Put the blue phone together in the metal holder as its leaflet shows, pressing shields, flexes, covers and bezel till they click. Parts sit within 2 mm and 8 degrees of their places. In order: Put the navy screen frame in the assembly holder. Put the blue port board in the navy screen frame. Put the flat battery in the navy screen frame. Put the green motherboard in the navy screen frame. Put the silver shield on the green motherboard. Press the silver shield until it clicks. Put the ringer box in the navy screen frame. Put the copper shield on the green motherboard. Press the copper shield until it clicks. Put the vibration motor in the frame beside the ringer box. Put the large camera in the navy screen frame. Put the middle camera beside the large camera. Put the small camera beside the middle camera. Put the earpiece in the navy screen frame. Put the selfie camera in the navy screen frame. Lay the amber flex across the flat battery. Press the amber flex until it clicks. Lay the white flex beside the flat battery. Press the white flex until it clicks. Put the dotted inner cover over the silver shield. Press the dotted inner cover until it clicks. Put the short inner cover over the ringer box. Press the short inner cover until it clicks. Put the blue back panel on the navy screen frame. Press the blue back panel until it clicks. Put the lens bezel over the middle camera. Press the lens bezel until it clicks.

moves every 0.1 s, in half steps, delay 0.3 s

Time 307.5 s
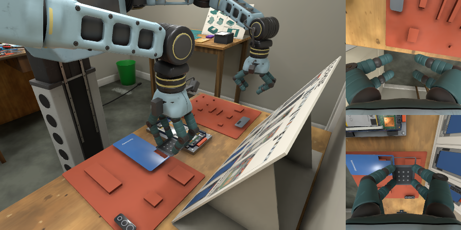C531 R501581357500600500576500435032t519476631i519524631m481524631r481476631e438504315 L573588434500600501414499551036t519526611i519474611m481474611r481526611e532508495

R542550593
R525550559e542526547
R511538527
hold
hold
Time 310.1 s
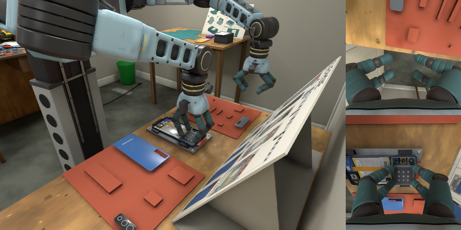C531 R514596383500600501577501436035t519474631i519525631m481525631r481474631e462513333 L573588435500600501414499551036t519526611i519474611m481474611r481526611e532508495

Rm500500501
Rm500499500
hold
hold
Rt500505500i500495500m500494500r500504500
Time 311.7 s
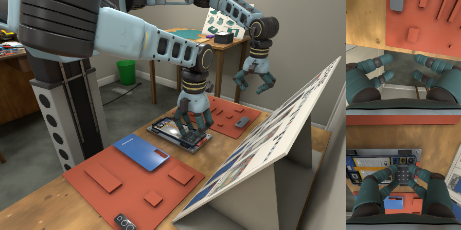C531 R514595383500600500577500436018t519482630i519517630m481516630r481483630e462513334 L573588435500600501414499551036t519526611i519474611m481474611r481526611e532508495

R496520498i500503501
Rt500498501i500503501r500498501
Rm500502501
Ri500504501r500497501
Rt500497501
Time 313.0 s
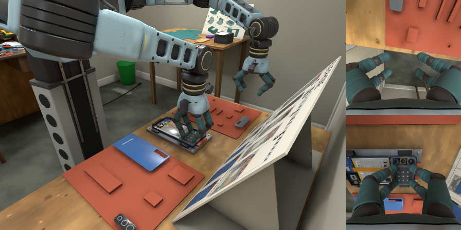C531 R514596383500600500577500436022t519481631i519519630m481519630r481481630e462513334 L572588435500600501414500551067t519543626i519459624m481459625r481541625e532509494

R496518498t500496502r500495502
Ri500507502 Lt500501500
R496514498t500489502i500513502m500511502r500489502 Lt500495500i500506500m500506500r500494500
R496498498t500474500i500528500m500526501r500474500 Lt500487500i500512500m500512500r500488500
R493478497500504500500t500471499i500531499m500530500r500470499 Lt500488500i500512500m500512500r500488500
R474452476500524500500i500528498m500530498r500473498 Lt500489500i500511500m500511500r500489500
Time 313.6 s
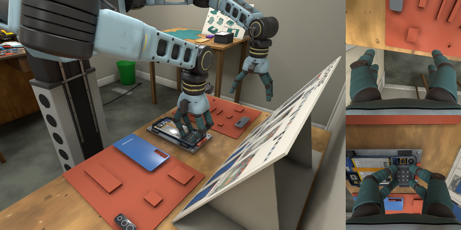C531 R514596383500600500577500436022t519481631i519519631m481519631r481481631e462513334 L572588435500600501414500551112t519566631i519434631m481434631r481566631e532509494

R449430454500548500500t500498499i500509499m500513498r500495499 Lt500489500i500511500m500511500r500489500
R418424426500578500500t500506500i500495500m500497499r500505500 Lt500489500i500511500m500511500r500489500
R392430405500600500500t500508501i500490501m500491501r500508501 Lt500489500i500511500m500511500r500489500
R378442389500616500500 Lt500489500i500511500m500511500r500489500
R370458383499624502500m500495500r500503500 Lt500489500i500511500m500511500r500489500
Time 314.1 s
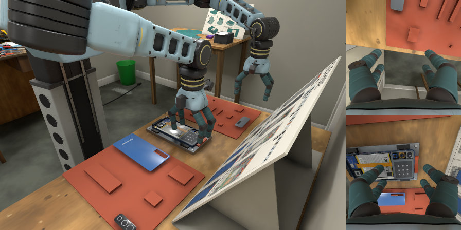C531 R510589379500600500567500425076t519455630i519548630m481548630r481454630e456508327 L573588435500600501414499551080t519547631i519451631m481451631r481549631e532508495

R367482379501628503500e331488431 Lt500488500i500511500m500511500r500489500
R368506382501628503500 Lt500488500i500512500m500512500r500488500
R374528392501620503500 Lt500488500i500512500m500512500r500488500
R388546405500608504500 Lt500487500i500513500m500513500r500487500
R410546424498586504500 Lt500494500i500513500m500513500r500487500
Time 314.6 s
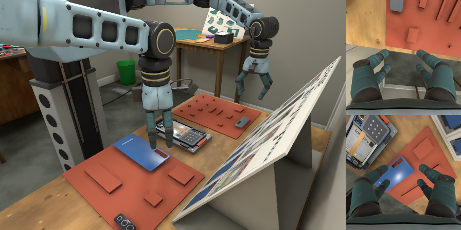C531 R487580357501600500495501400061t519462631i519539631m481539631r481461631e425504310 L573588434500600501414499551048t519530631i519466631m481466631r481534632e532508495

R432540443498564504500 Lt500494500i500506500m500506500r500494500
R457526464499540502500 Li500506500m500506500r500494500
Lt500494499i500506498m500506498r500493498
Lt500498499i500502499m500502499r500498499
Lt500501500i500501500m500501500r500499500
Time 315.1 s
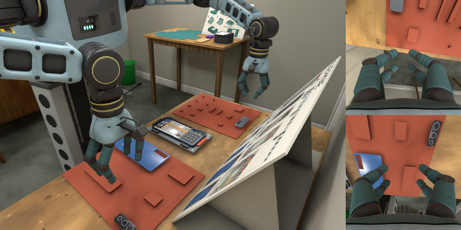C531 R469588340500600501437501423061t519462631i519539631m481538631r481461631e402508309 L572588434500600501414499551019t519517631i519482632m481481632r481519632e532508494

Lt500502500
R497500501
hold
hold
hold
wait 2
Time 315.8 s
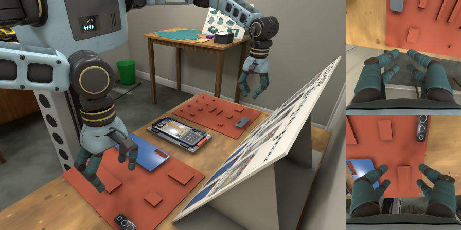C531 R467589339500600500432500426061t519462631i519539631m481538631r481461631e401509309 L573588434500600501414499551015t519515631i519485631m481484631r481516631e532508494

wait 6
L496498498
L489498481498502499500
L478496458498506499500
L463496425498512499500
L448496396500518500500
L436504374499520502500
L433512371497520501500
L445526396497516501500
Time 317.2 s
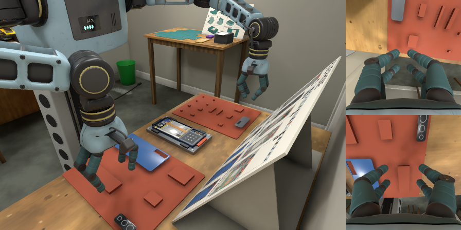C531 R467589339500600500432500426061t519462631i519539631m481538631r481461631e401509309 L570588429500600501416500554015t519515631i519485631m481484631r481516631e533508491

L462534431498512499500
L479528466
L489516486
hold
hold
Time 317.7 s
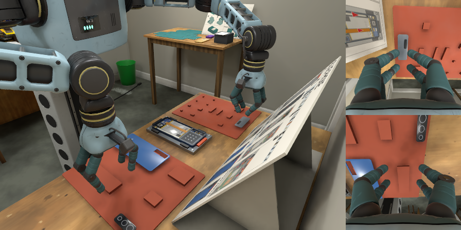C531 R467589339500600501432500426061t519462631i519539631m481538631r481461631e401509309 L559591407500600501423500563015t519515631i519485631m481484631r481516631e533511475

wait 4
L501498503
hold
hold
L498500504
hold
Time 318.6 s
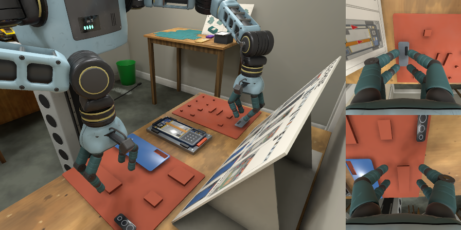C531 R467589339500600501432500426061t519462631i519539631m481538631r481461631e401509309 L558593405500600500424500564015t519515631i519485631m481484631r481516631e533512473

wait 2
L499510502
L501520503
L501528503
L499530502
L499522502
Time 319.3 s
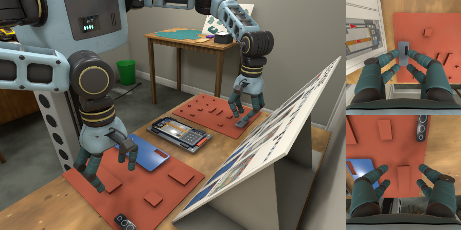C531 R467589339500600501432500426061t519462631i519539631m481538631r481461631e401509309 L558594405500600500423500564015t519515631i519485631m481484631r481516631e533513473

L498512504500500500500
hold
hold
Lt500496500i500506500m500505500r500494500
L499500502
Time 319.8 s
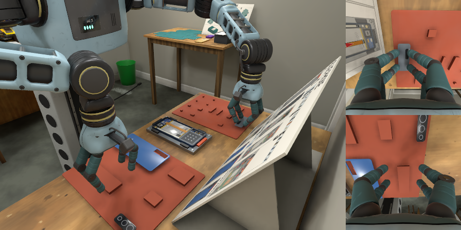C531 R467589339500600501432500426061t519462631i519539631m481538631r481461631e401509309 L558599405500600500423500564015t519515631i519485631m481484631r481515631e533515472

Lt500496500m500506500
Li500506499m500506499r500494499
Li500504499m500503499r500496499
Lt500495498i500508496m500507496r500492496
R499498502
L499494502
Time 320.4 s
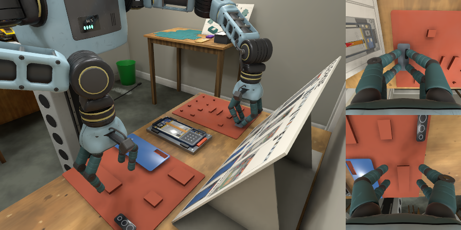C531 R467589339500600501432500426061t519462631i519539631m481538631r481461631e401509309 L558598405500600500423500564008t519513631i519489631m481488631r481512632e533515472

L499486502r500492497
L499478502t500496498i500508497
L499476502
L499482502
hold
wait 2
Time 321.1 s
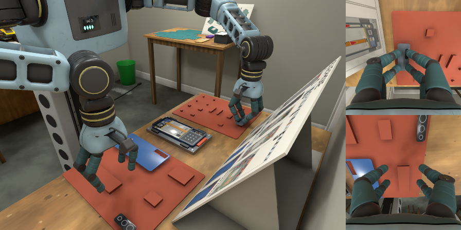C531 R467589339500600501432500426061t519462631i519539631m481538631r481461631e401509309 L558596405500600500424500564008t519512631i519489631m481488631r481512631e533514473

hold
L495480502
L484462501
L447458499e503468517
L404464497e504468520
L367476497e501470516
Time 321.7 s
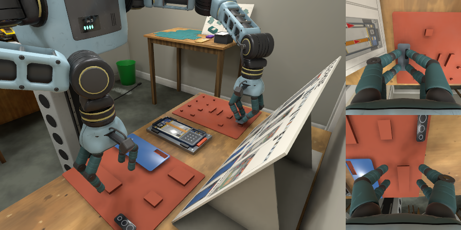C531 R467589339500600501432500426061t519462631i519539631m481538631r481461631e401509309 L558594405500600500424500564008t519513631i519489631m481488631r481512631e533512474

L342482496501498503500
L329488496
L325494497
L324502498501498503500
L325506497
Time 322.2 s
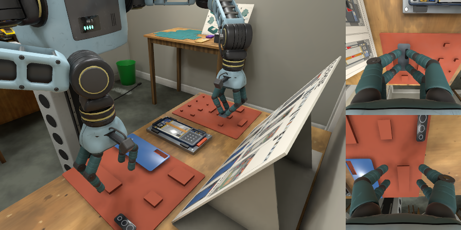C531 R467589339500600501432500426061t519462631i519539631m481538631r481461631e401509309 L541588404501600500423501564008t519513631i519489631m481488631r481512631e533507476

L331512497499498502500
L343516499e486510431
L383528500
L424536502
L462530502
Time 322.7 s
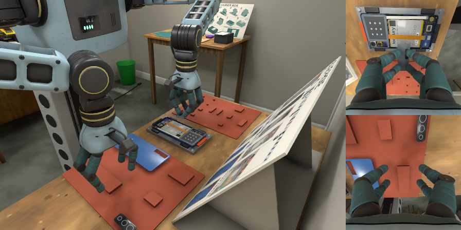C531 R467589339500600501432500426061t519462631i519539631m481538631r481461631e401509309 L504589403500600500422500563008t519513631i519489631m481488631r481512631e532507467

hold
hold
L496502503
hold
hold
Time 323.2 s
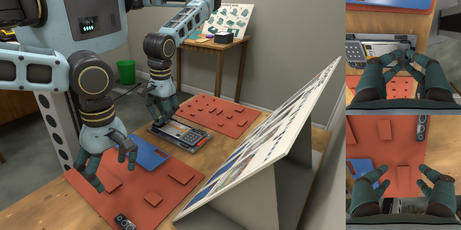C531 R467589339500600501432500426061t519462631i519539631m481538631r481461631e401509309 L492594403500600500422500563008t519513631i519489631m481488631r481512631e531510462

L501504503
L501508503502498501500
L501512503
L499512502
hold
hold
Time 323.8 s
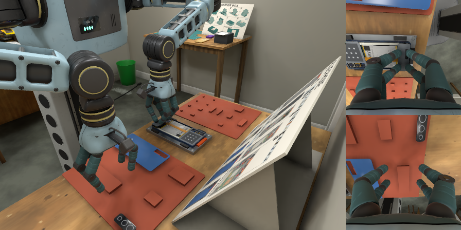C531 R467589339500600501432500426061t519462631i519539631m481538631r481461631e401509309 L491594403499600500422499563008t519513631i519489631m481488631r481512631e531510462

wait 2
Li500507498m500507498r500493498
Lt500499500i500502499m500503499r500497499
Lt500502500i500498500m500498500r500502500
Li500496500m500497500r500503500
Lt500503500i500495500m500496500r500504500
Lr500504500
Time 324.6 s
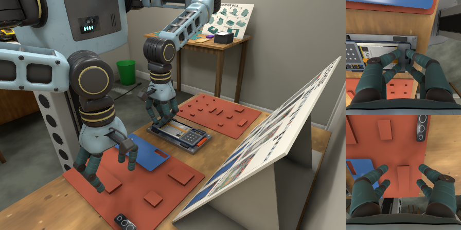C531 R467589339500600501432500426061t519462631i519539631m481538631r481461631e401509309 L491596403499600501422499562008t519513631i519489631m481488631r481512631e531511461

L499496502t500501500i500498500m500499500
L499492502
L499490502i500501500r500500499
Lr500499500
hold
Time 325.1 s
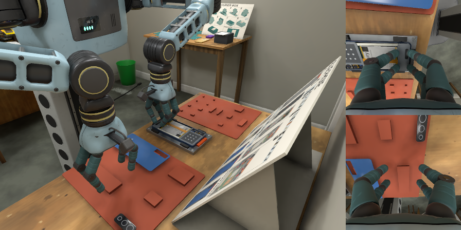C531 R467589339500600501432500426061t519462631i519539631m481538631r481461631e401509309 L491596403499600501422499562015t519515631i519484631m481485631r481516631e531511461

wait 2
L498500504498504499500t500495500i500505500m500505500r500495500
L498500504496506498500
Lt500495500m500505500r500495500
Lt500495500i500505500m500505500r500495500
Lt500495500i500505500m500505500r500495500
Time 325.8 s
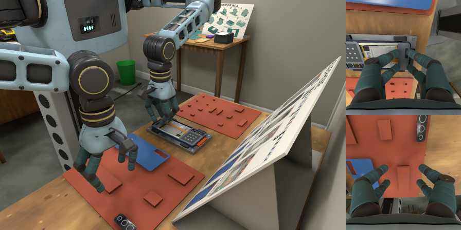C531 R467589339500600501432500426061t519462631i519539631m481538631r481461631e401509309 L491595403499600501422499563013t519515631i519486631m481486631r481515631e531510461

Lt500495500i500505500m500505500r500495500
L499504502t500499499i500501499m500502499r500498499
L499508502t500495498i500508497m500508497r500492497
L498512504t500494497i500509496m500509496r500491496
L498514504t500490496i500516493m500515493r500485493
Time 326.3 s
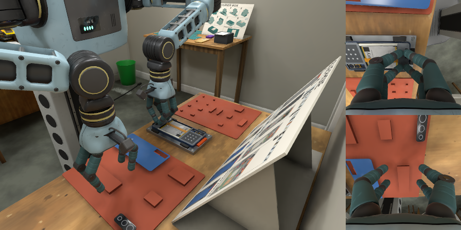C531 R467589339500600501432500426061t519462631i519539631m481538631r481461631e401509309 L491595403500600499423500564000t519507631i519493631m481493631r481507631e531510462

L501516503t500496498i500507497m500507497r500493497
L501520503t500497499i500505498m500505498r500495498
L501520503t500495498i500508497m500508497r500492497
Lt500489495i500517492m500516492r500483492
Lt500485492i500523487m500523487r500477487
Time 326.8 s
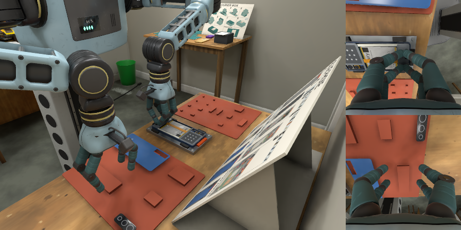C531 R466589339500600501432500426061t519462631i519539631m481538631r481461631e401509309 L491596403500600499423500564000t519505630i519494631m481494631r481506631e531511462

hold
hold
hold
R504486506 L501500503t500492496i500516492m500516492r500483492
R506474516 L504482506t500518506i500488505m500487505r500512505
R515474547 L517458524t500550505i500452505m500451505r500548505
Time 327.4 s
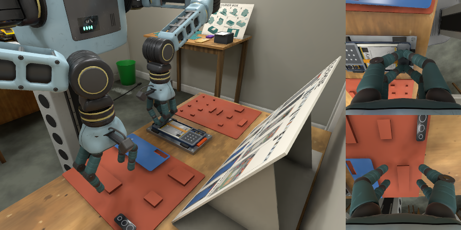C531 R466589339500600500432500426061t519462631i519539631m481538631r481461631e401509309 L491596403500600499423501564000t519505630i519495630m481495630r481506630e531511461

R526482581e574484498 L535438548t500559500i500440500m500440500r500559500
R535496614e616486502 L560436579
R542508635 L582444603
R542520635 L597456621
R538526624500500500500 L603460628
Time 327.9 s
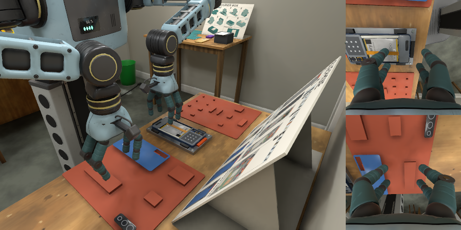C531 R469586346500600500432500426061t519462631i519539631m481538631r481461631e405508308 L495590407500600499423500564086t518554635i519452636m481452636r481548636e532508466

R527532592 L604466631
R516536559 L604470631i500499500
R506528529 L604474631m500499500r500501500
L604478631
L598482624
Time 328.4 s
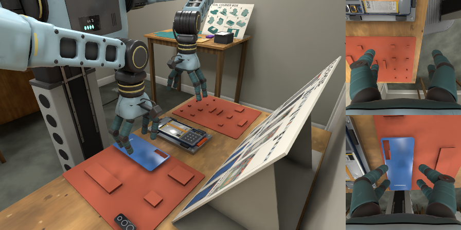C531 R477591370499600499432499426061t519462631i519539631m481538631r481461631e434510313 L516581432500600498424501564112t518566631i519434631m481435631r481565631e529502505

L590486614
L572492592
L553494570
L533496542
hold
